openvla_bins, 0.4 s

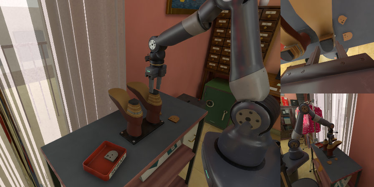R 74 -25 827, -3 89 45, 69 -31 65, 46. Camera 570, 3 -89 -45

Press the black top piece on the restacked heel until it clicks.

126 135 132 128 128 128 107
